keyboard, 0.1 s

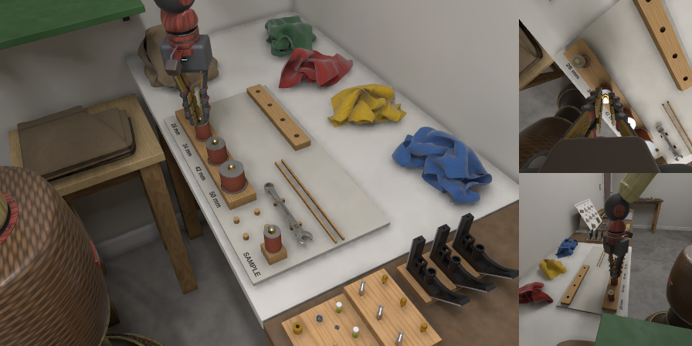R -179 604 834, 0 100 0, 99 0 -14, 12. Base. Camera 705, -5 69 72, 100 7 0

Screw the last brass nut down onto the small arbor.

> w1 e11 x4
